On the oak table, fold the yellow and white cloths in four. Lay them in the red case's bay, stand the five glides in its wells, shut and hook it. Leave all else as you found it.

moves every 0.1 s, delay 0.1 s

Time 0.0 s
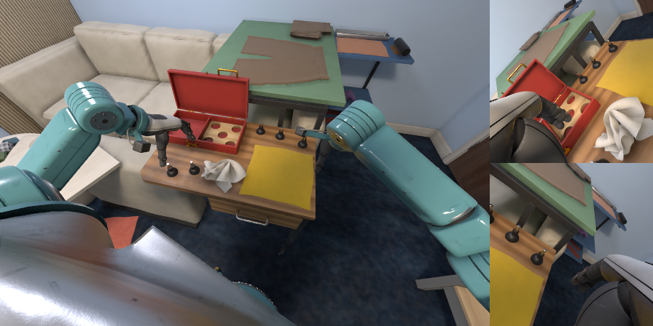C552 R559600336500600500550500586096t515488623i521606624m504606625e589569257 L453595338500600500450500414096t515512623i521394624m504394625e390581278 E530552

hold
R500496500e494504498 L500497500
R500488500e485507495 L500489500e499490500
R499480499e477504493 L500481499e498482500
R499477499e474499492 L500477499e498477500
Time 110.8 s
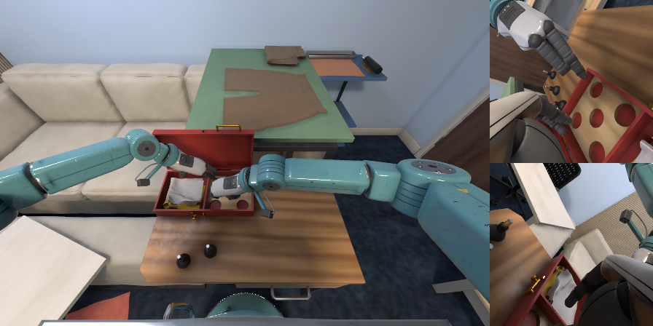C550 R484626322487596526401486501014t515526624i515568625m507543574e583570295 L461626342494595531400493501096t515511623i520398625m504403626e391564280 E500550

hold
hold
hold
Rt500494502i500507502m499501506
Rt500482502i501519502m498504524
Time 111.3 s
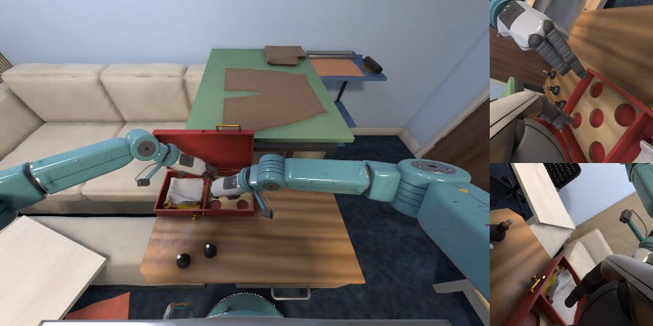C550 R484626322487596526401486501014t515526624i515568625m507543574e583570295 L461626342494595531400493501096t515512623i521398626m504394625e391564280 E500550

Rt500470500i502528500m497528545
Rt500468498i504530497m499552544
Rt500477497i504519497m501554527
Ri504511498m499536508
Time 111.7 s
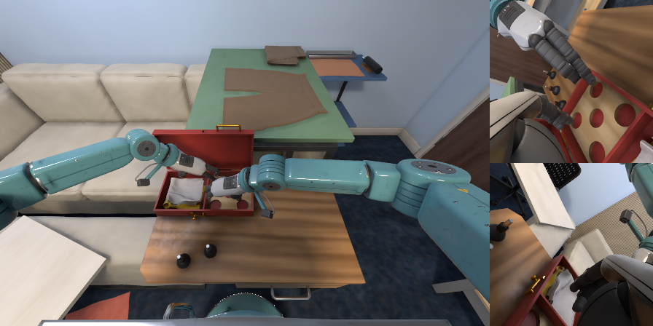C550 R484626322487596526401486501079t515495625i518599626m505577623e583570295 L461626342494595531400493501096t515512623i521398626m504394625e391564280 E500550

Rm500519500
hold
hold
hold
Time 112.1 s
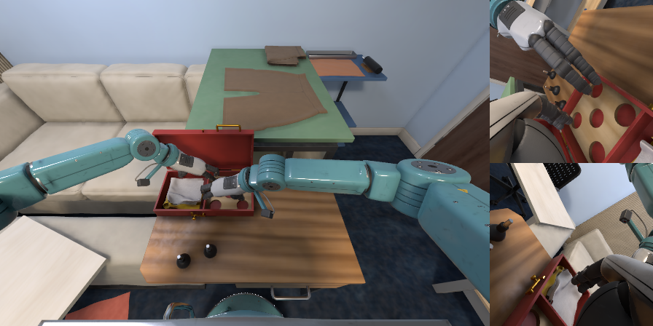C550 R484626322487596526401486501096t515488623i521606624m504605625e583570295 L461626342494595531400493501096t515512623i521398626m504394625e391564280 E500550

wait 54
R508501508499504499500t500501500i500495501m500498500 L503501490498495499500t500494502i500499500m500502501
R517503517497509499500t500507501i500489501m500492500 L505503480496490499500t500488501i500505500m500508500
R525504525495513498500t500512501i500485501m500488500 L508504470495487499500t500484501i500509500m500512500
R529505530494515498500t500515501i500487500m500488500 L509505465494484498500i500510500m500511500
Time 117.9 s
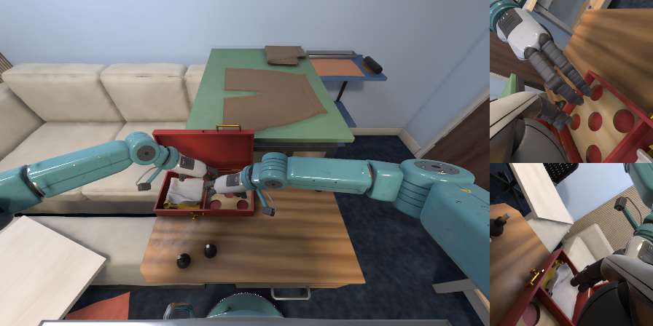C550 R488626325489596525401487507096t515490623i521600625m504603625e585570294 L462626338493596528400494494094t515507624i521399626m504397625e390564279 E500550

R533504536494517498500t500513500i500488500m497488500 L511506459493483497500t500490499i502508499m500512500
R533504537494518498500t500512500i500488500m496488500 L512506457493484497500t500489500i501509500m503512500
R532505533493518498500t500513500i500488500m499488500 L510505461494483497500t500486500i500510500m501512500
R533505533493517499500t500513500i500494500m500488500 L509506461494483496500t500493500i500512500m501512500
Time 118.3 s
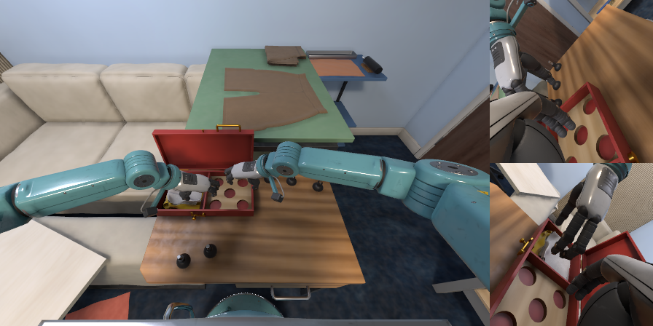C550 R501629337496598518405491529064t515506624i521584625m504587625e589568293 L465628322490598517404496471064t515492624i521413626m504412625e386567273 E500550

R533505534494517499500i500495500m500495500 L509505461495483495500t500497500i500510500m500505500
R533505534494517500500t500503500i500497500m500495500 L509505461495482495500t500498500i500505500m500505500
R533506532494517500500t500498500i500499500m500499500 L508507462495482495500t500497500i500503500m500503500
R532508532494517501500t500503500i500497500m500497500e498497503 L508509463495483495500
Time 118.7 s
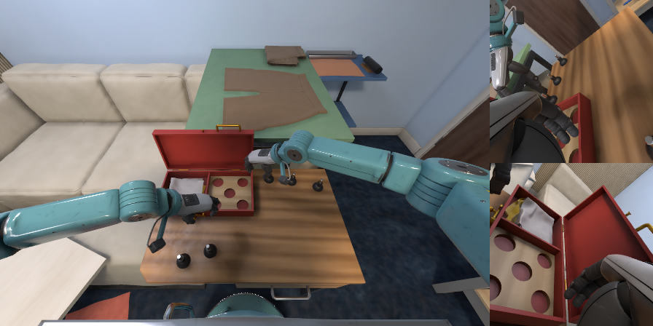C550 R514631351500600509415496552043t515518624i521576625m504576625e591567293 L469631306494600507414498448046t515484624i521425626m504423625e384573265 E500550

R528515528495515501500t500501500i500499500m500499500 L507514468496486496500i500503500
R522521522496511501500t501505499i500496499m500498499 L506520475497489496500t501492499i500506499m500503499
R513523512498506500500t500501500i500501500m499500500 L504523485498493497500t500499500i500500499m500501500
R505520505500503500500i500501500m500501500 L502521493499497499500i500498500e503507494
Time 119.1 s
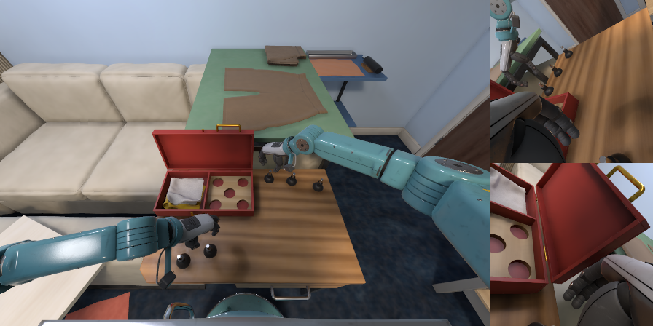C550 R526636362500600500428500569039t515519624i521574625m504574625e589568294 L472636292499600501427500432039t515481624i521428626m504426625e385580256 E500550

R501513501m500501500 L500513498m500499500
Rt500499500
L500501500
hold
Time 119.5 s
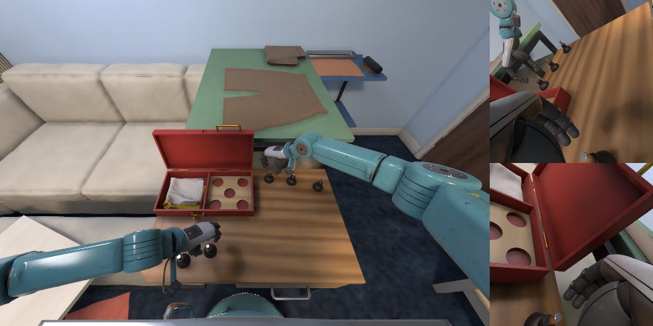C550 R528642363500600500430500571040t515520624i521574625m504575625e586570293 L473642290500600500429500430039t515480624i521426626m504426625e386582254 E500550

hold
R500509500t500505500i500495500m500496500 L500509500t500495500i500506500m500504500
R500518499 L500518500
R500524499499500500500m500496500 L500523500t500495500i500506500m500504500
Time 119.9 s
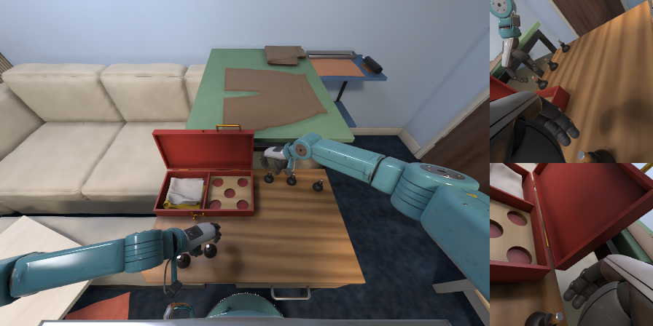C550 R527644363500600500429500571036t515521624i521572625m504573625e586571293 L473645290500600500429500430036t515479624i521428626m504427625e386583254 E500550

R500521500t500504500i500495500m500496500 L500521500t500496500i500506500m500504500
R500514499t500503500i500495500m500496500 L500513499t500496500i500506500m500504500
Rt500503500m500496500 L500505499t500496500i500506500m500504500
Rt500504500i500495500m500496500 Lt500496500i500506500m500504500
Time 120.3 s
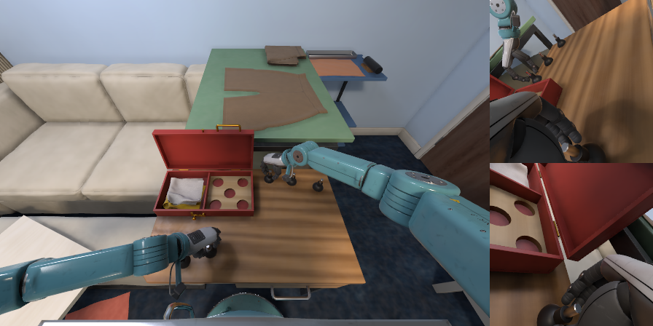C550 R527651363500600500429500571026t515526624i521566625m504568625e582575292 L473651290500600500429500430024t515474624i521436626m504432625e388586252 E500550

Rt500504500i500495500m500496500 Lt500496500i500506500m500504500
Rt500504500i500495500m500496500 Lt500496500i500506500m500504500
Rt500504500i500495500m500496500 Lt500496500i500507499m500504500
Rt500504500i500495500m500496500 Lt500501500i500501499m500504500
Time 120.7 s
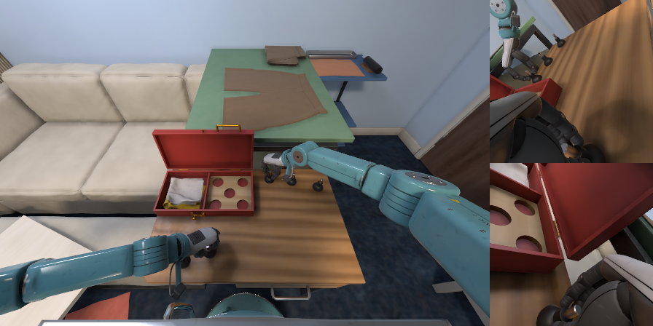C550 R527652363500600500429500571017t515530624i521561625m504563625e582575292 L473652290500600500429500430016t515470625i521441626m504437625e388586252 E500550

Rt500499500i500500499m500496501 Lm500504500
Ri500501500m500496501 Lm500504500
Rm500495500 Lm500505500
Rm500494500 Lt500496499i500501500m500499500
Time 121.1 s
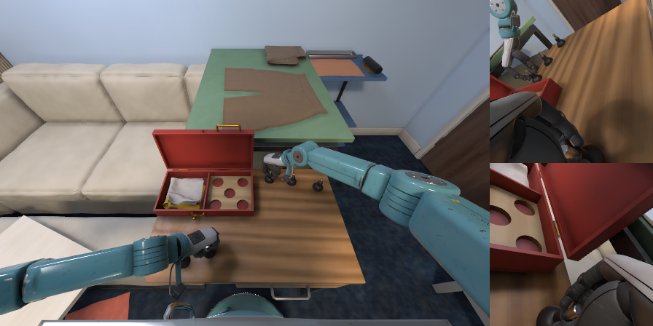C550 R528651363500600500429500571016t515529625i521561626m504559626e582575292 L473652290500600500429500430015t515472625i521442625m504441625e387586252 E500550

Rt500505499i500497499m500499499 Lt500491498i500504499m500500499
Rt500510498i499495498m500499499 Lt501486497i500507498m500501499
Rt500509498i499496498m500500498 Lt500491498i500505498
Ri500497499m500497498 Li499505498m500504498
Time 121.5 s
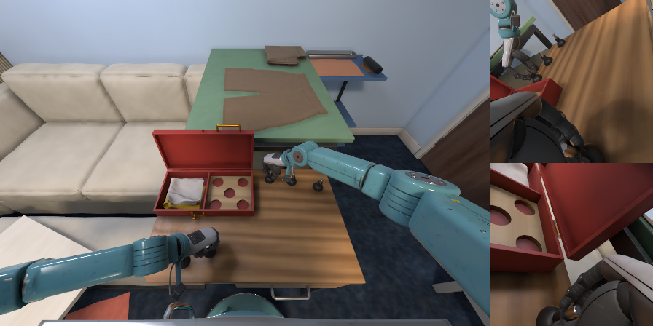C550 R528652363500600500429500571013t515531624i521560625m504558626e582575292 L473652290500600500429500430012t515469624i522442625m504440625e387586252 E500550

Rt500508498i500495499 Lm500504498
hold
hold
Rt501508498
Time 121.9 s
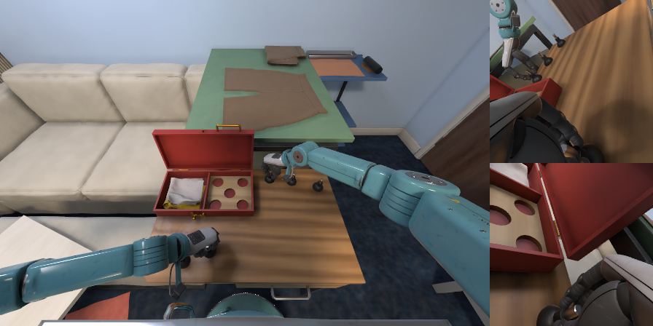C550 R528652363500600500429500571013t515531624i521560625m504558625e582575292 L473652290500600500429500430012t515469624i521442625m504441625e387586252 E500550

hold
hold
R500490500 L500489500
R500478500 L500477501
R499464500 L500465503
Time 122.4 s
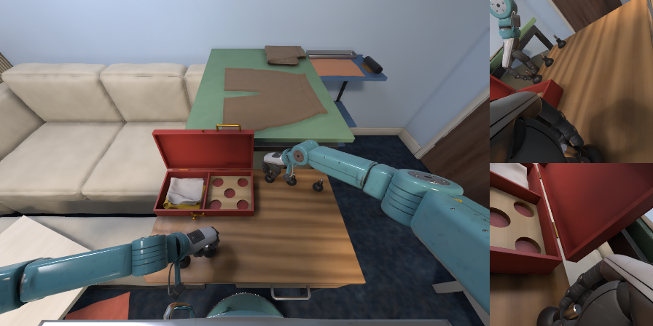C550 R528649363500600500429500571013t515531624i521560625m504558625e582575292 L473649290500600500429500430012t515469624i521442625m504441625e387585252 E500550

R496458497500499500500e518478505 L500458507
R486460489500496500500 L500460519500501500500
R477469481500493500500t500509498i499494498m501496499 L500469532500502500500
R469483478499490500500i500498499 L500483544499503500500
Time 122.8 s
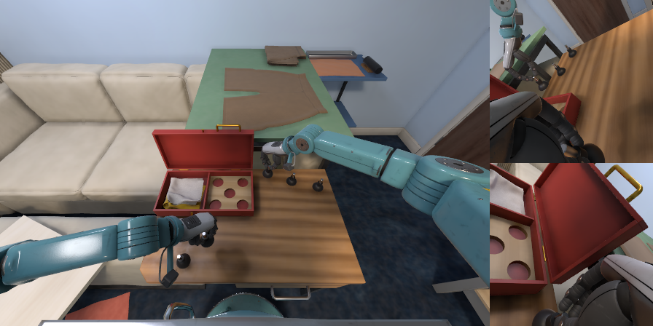C550 R524633360500600500427500568004t516537623i521556624m504555624e589567294 L473633296500600500428500430012t515469624i521442625m504441625e385580257 E500550

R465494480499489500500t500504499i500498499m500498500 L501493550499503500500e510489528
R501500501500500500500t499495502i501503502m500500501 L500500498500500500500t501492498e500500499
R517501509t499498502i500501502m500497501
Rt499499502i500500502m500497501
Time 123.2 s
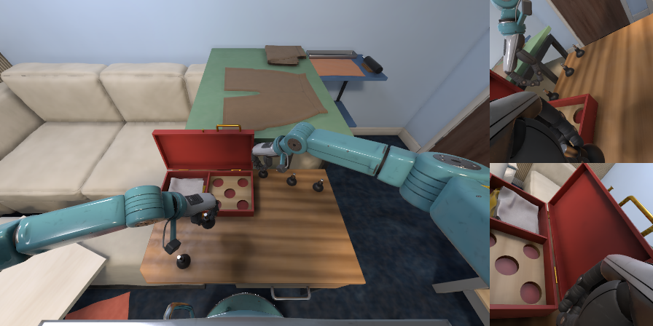C550 R519631356501600500423501564001t515539623i521556625m504554625e588566294 L473631302500600499427499432012t515469624i521442625m504441625e387577264 E500550

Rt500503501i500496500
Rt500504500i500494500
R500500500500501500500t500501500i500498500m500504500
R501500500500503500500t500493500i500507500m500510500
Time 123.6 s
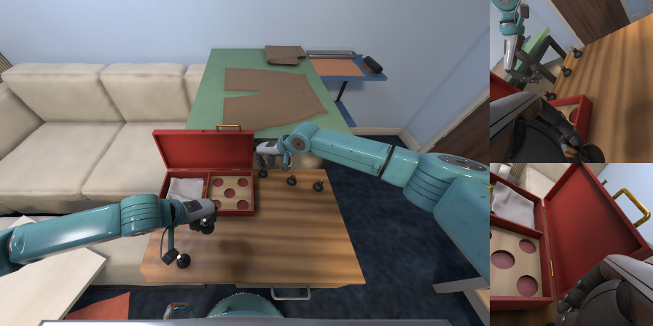C550 R519631357500600500424500564000t515540624i521553626m504551625e589566294 L473630302500600500427500431012t515469624i521442625m504441625e386578262 E500550

R502501501500507500500t500487500i500514500m500515500
R503501502500512500500t500483500i500519500m500516500
R504501502500516500500t500485500i500517499m500515500
R505501502500518500500t500490500
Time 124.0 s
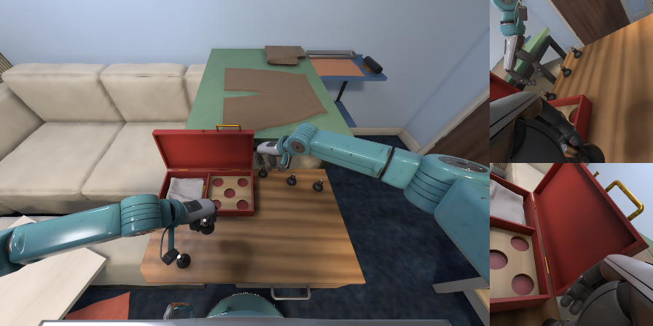C550 R520631357500600500432500574025t515527625i521567626m504567625e590566294 L473631302500600500427500431012t515469624i521442625m504441625e386578262 E500550

R505502503500519500500
R505502504500519500500
R504502504500519500500
R503503506500519500500
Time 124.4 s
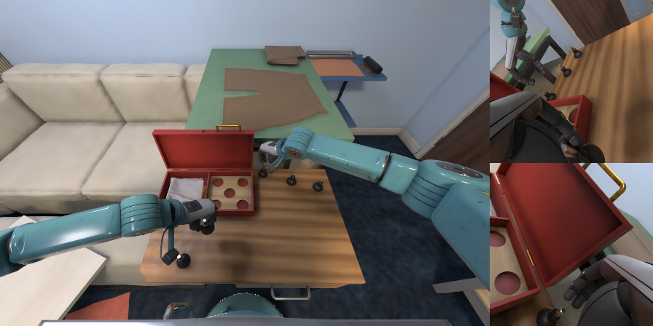C550 R522632359500600500454500589039t515520624i521574625m504574625e590569293 L473631302500600500427500431012t515469624i521442625m504441625e386578262 E500550

R501503510501519500500
R499506514500519500500
R498507519500519500500e476503507
R497510520500517500500
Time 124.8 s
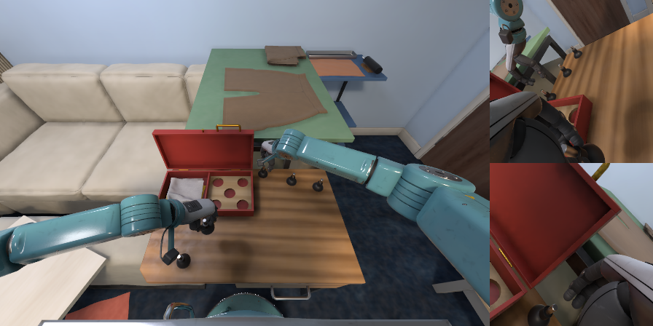C550 R523633363499600500481500598040t515520625i521574625m504574625e585572293 L473631302500600500427500431012t515469624i521442625m504441625e386578262 E500550

R497513519500515499500
R500522516499511499500 Lt500492498
R503530514497506499500m500513501
R500504505499500500500t500503500i500497500m500516502
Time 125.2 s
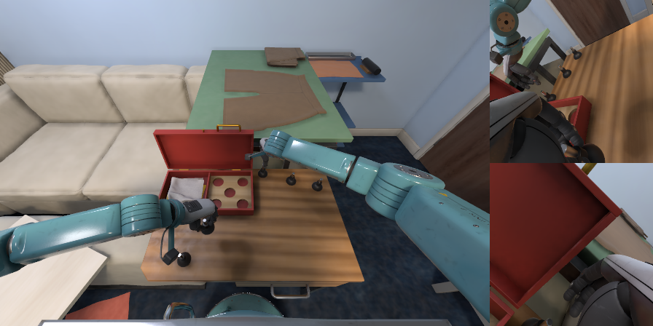C549 R520634370500600506499494600033t515520625i521574625m504561623e575574297 L473630303500600500427500431012t515469624i521442625m504441625e386578264 E500550

R500503504499500500500m500517503
Rm500517502
Rm500519503
Rm500519502
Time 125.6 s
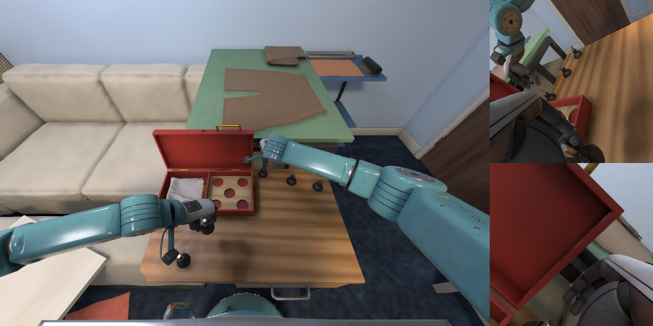C550 R520634369500600509500491600030t515522625i521571625m504564624e576575295 L473630302500600500427500431012t515469624i521443625m504441625e386578263 E500550

R502502506m500519502
R503503501500498499500t500497500i500503500m501524501
R504505492505498499500m501525501
R505510490510498499500m501523500
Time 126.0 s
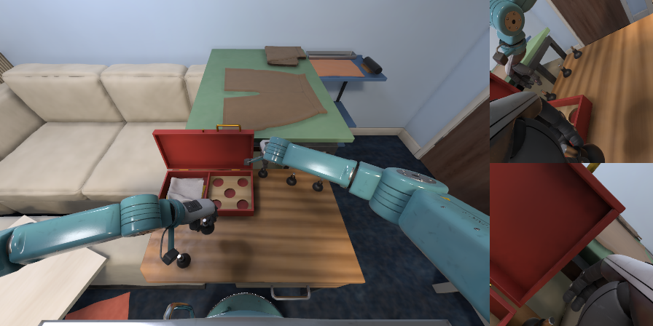C550 R520635367500599511500489599037t515521625i521572625m504574625e577575294 L473630302500600500427500431012t515469624i521443625m504441625e386578263 E500550

R504516492513499500500m500514499
R501519497512499500500m500504499
R499519501509499500500m499494500
R499513502505499500500m499485501
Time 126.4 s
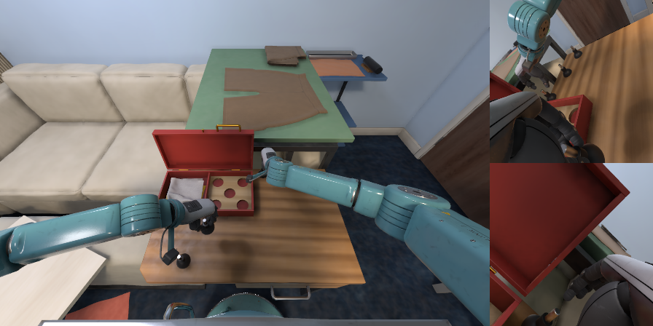C550 R521641365500596528499472596048t515519624i521574625m505591625e581582288 L473630302500600500427500431012t515469624i521443625m504441625e386578262 E500550

R500506501m499485500
R500501500501500500500m500489500
R500500500
hold
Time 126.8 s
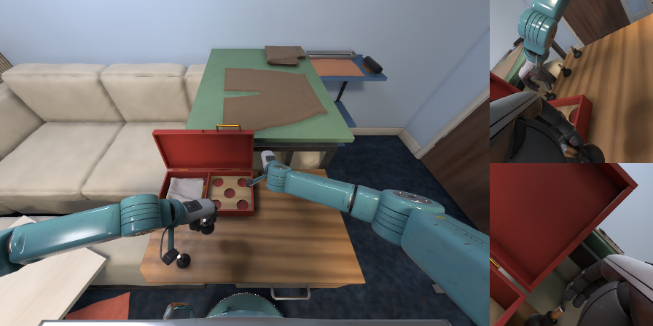C550 R521643366500595532499468595041t515519625i521574625m504576625e579584287 L473630302500600500427500431012t515469624i521443625m504441625e386578262 E500550

R500502501
R500508502501501500500e496500501
R499514502502501501500e492503499
R499517504
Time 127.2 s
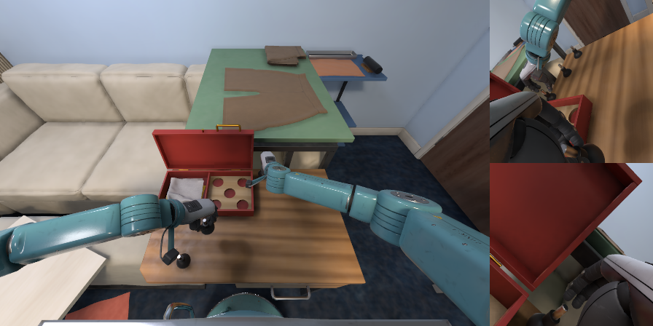C550 R521646366500595532499468595040t515519625i521574625m504575625e579584287 L473630302500600500427500431012t515469624i521443625m504441625e386578262 E500550

R499518504501500500500
R500516504
R500513502
R500507497498501500500
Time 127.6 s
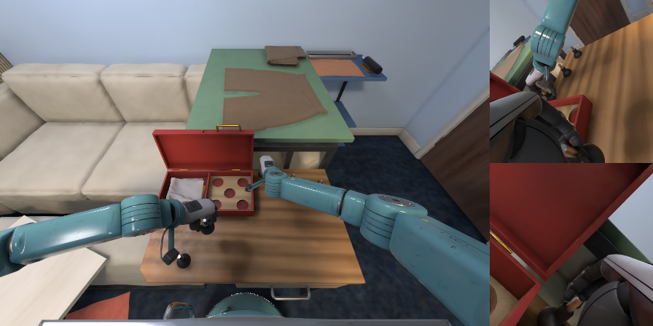C550 R521653368500594534500466594040t515519625i521574625m504575625e574586286 L473631302500600500427500431012t515469624i521443625m504441625e386578262 E500550

R500502491495500500500
R500498486491498500500
R501496484487496500500
R502496483484495500500
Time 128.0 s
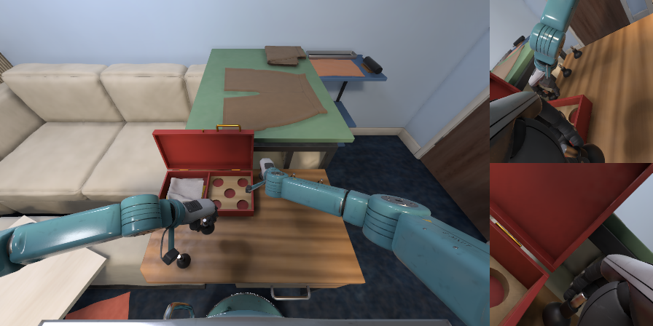C550 R521653363499597525498475597040t515519625i521574625m504575625e575586286 L473631302500600500427500431012t515469624i521443625m504441625e386578262 E500550

R502496484483494499500
R500496486485495499500
R500497490489496499500
R500498494494498500500
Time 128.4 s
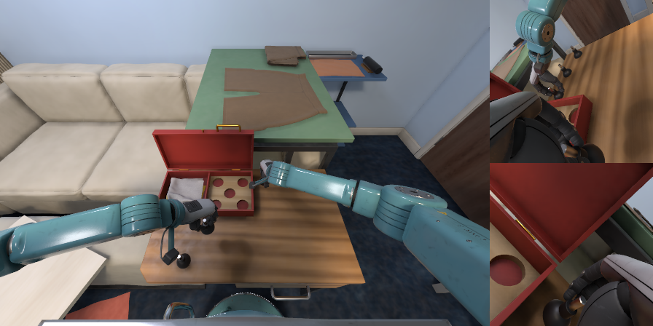C550 R521652356500600504491496600040t515519625i521574625m504575625e580582288 L473631302500600500427500431012t515469624i521443625m504441625e386578262 E500550

R500499498497499500500
hold
hold
R500500501
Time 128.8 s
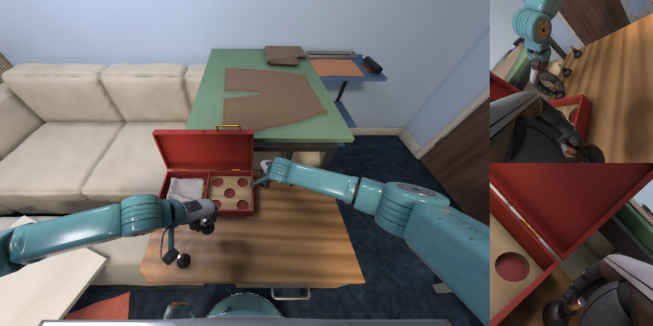C550 R522652355500600499489501599040t515519625i521574625m504575625e580580289 L473631302500600500427500431012t515469624i521443625m504441625e386578262 E500550

R502500506501500500500t500504500i500496500m500495500e498496504
R503500511
R502500509t500504500i500496500m500495500
Rt500505500i500496500m500495500
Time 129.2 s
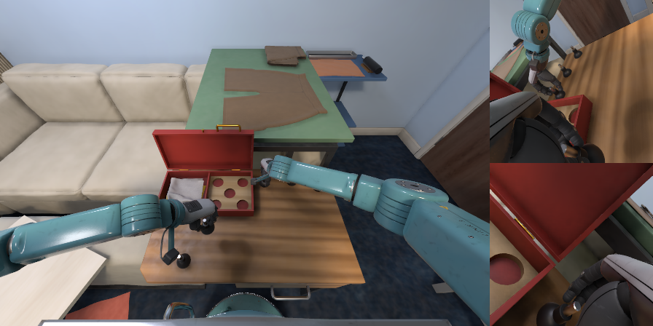C550 R522652358500600500489500599033t515522625i521571625m504570625e580579290 L473631302500600500427500431012t515469624i521443625m504441625e386578262 E500550

Rt500505500i500496500m500495500
Rt500505500i500496500m500495500
Rt500505500i500496500m500495500
Rt500505500i500496500m500495500
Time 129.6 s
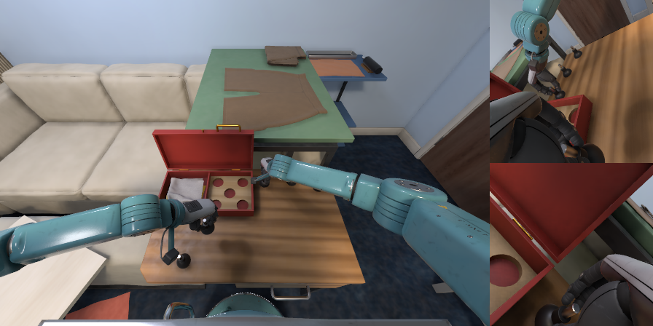C550 R522652359500600500489500599023t515527625i521566625m504565625e579579290 L473631302500600500427500431012t515469624i521443625m504441625e386578262 E500550

Rt500505500i500496500m500495500
Rt500505500i500496500m500495500
Rt500503500i500495500m500495500
Rt500500499i500501500m500495500
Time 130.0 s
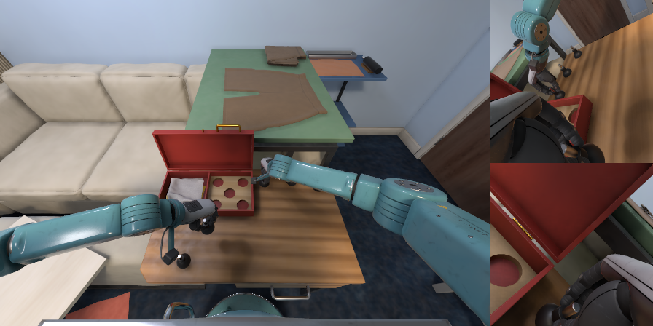C550 R522652358500600500489500599014t515532625i521563626m504559625e579579290 L473631302500600500427500431012t515469624i521443625m504441625e386578262 E500550

Ri500501500m500494500
Rt500506498i500497499m500499499
Rt501511498i500493499m500499499
Rt500510498
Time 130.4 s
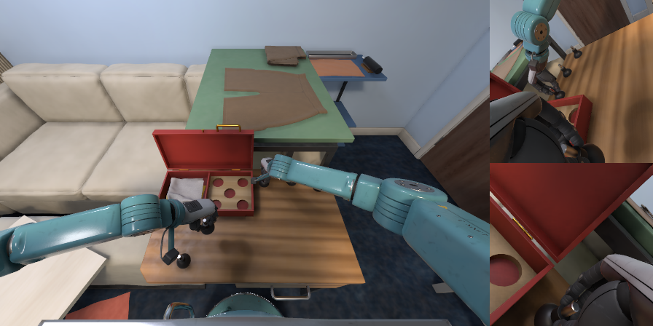C550 R522652358500600500489500599012t515532624i521563626m504555625e579579290 L473631302500600500427500431012t515469624i521443625m504441625e386578262 E500550

Rt501510498i499492498m500498499
Lt499493498
hold
hold
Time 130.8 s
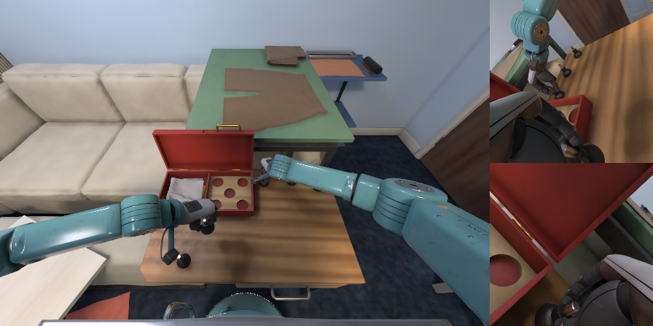C550 R522652358500600500489500599011t515533624i521562626m504555625e579579290 L473631302500600500427500431012t515469624i521443625m504441625e386578262 E500550

Rt502510497
Ri500491497
hold
hold
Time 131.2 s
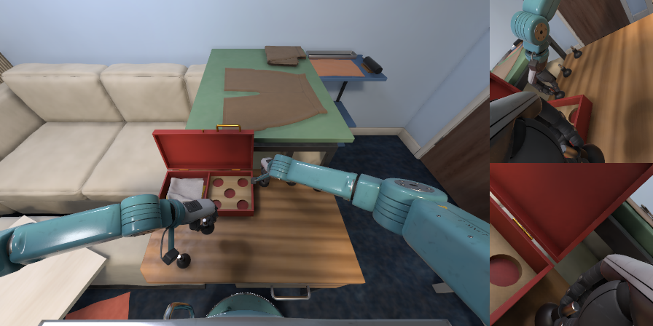C550 R522652358500600500489500599010t515533624i521562626m504555625e579579290 L473631302500600500427500431012t514469624i521443625m504441625e386578262 E500550

Rt502511497
hold
R500501499
Ri499490497 Lt501492498
hold
Rt502512497
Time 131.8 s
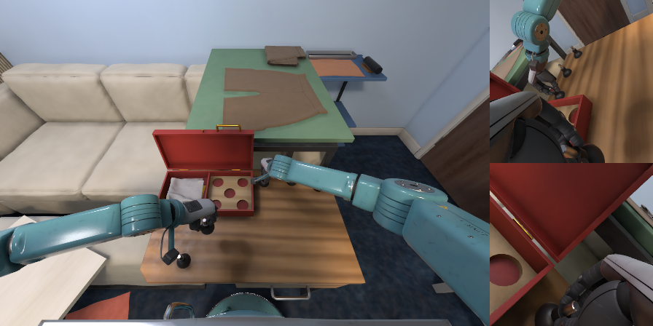C550 R522652358500600500489500599010t515534624i522562626m504555625e579579290 L473631302500600500427500431012t514469624i521443625m504441625e386578262 E500550

hold
hold
R500489499t502512496
R500477498
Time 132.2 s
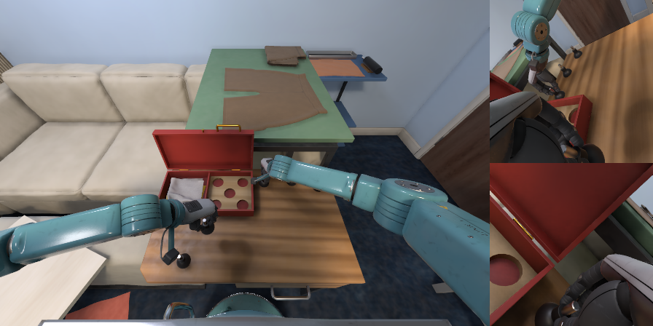C550 R522652358500600500489500599010t515534625i522563626m504555625e579579290 L473631302500600500427500431012t514469624i521443625m504441625e386578262 E500550

R499462497500498500500 L500500502
R497456494500496500500 L500499504
R492461493500490500500 L500499509
R488474492499485499500e509483506 L501499514500501500500
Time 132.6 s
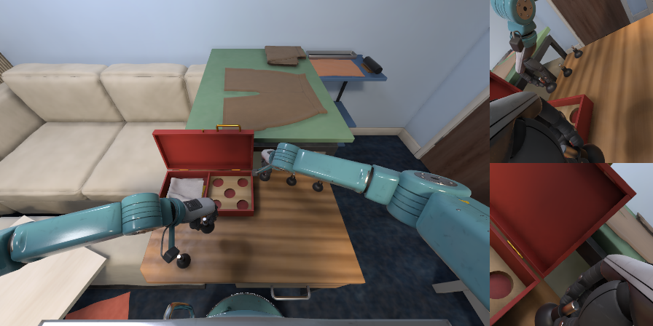C550 R521636356500600501485499599010t515534624i522563626m504555625e585574292 L473631303500600500427500431012t514469624i521443625m504441625e386578263 E500550

R486486493499482499500 L501499518
R485493494500481500500 L500499518500501500500
R485497495500481500500 L500499518500501500500
R486498496499481500500 L500499518500501500500
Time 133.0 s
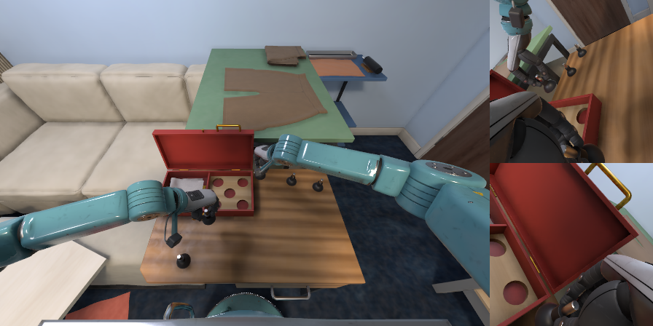C550 R516631353500600501460500592010t515534624i522563626m504555625e587569293 L473630310500600500426500432012t514469624i521443625m504441625e388577266 E500550

R485500497499481500500 L500499519500501500500t502492498
R484500499499481501500 L501500519501501500500
R484501501500482500500i499488496 L501501519501501500500
R484501504500482500500 L500502519500501500500
